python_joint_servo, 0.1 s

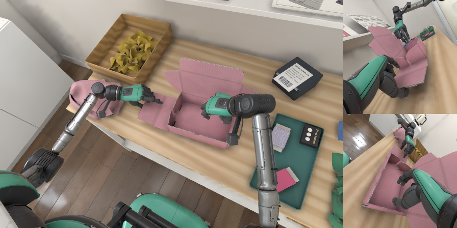R joints 53 25 -33 83 72 -85 -58, 556 -96 115, 11 1 -99, 4 100 2, 44, tips 15 18 124, 23 77 125, 6 77 125, -10 40 66, -21 39 60. L joints 24 31 -9 80 101 -67 -78, 540 181 48, 22 -53 -82, -31 76 -57, 47, tips 15 -4 123, 15 -89 125, 6 -43 74, -10 -40 66, -21 -39 60. Torso joints 231. Base. Camera 273 -211 776, 32 36 -88, 46 -87 -19
right.servo_j([0.923, 0.444, -0.572, 1.456, 1.262, -1.490, -1.004])
right.gripper.move(0.044)
right.move_thumb(0.015, 0.018, 0.124)
right.move_index(0.023, 0.077, 0.125)
right.move_middle(0.006, 0.077, 0.125)
right.move_ring(-0.010, 0.040, 0.066)
right.move_little(-0.021, 0.039, 0.060)
left.servo_j([0.427, 0.549, -0.166, 1.403, 1.770, -1.169, -1.365])
left.gripper.move(0.047)
left.move_thumb(0.015, -0.004, 0.123)
left.move_index(0.015, -0.089, 0.125)
left.move_middle(0.006, -0.043, 0.074)
left.move_ring(-0.010, -0.040, 0.066)
left.move_little(-0.021, -0.039, 0.060)
torso.move(0.231)
base.move(0.000, 0.000, 0.000)

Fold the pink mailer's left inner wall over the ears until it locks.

right.servo_j([0.856, 0.432, -0.592, 1.468, 1.212, -1.393, -1.022])
right.gripper.move(0.045)
right.move_thumb(0.015, 0.017, 0.124)
left.servo_j([0.427, 0.549, -0.167, 1.404, 1.768, -1.168, -1.364])
left.move_thumb(0.014, -0.004, 0.123)
left.move_little(-0.021, -0.039, 0.059)
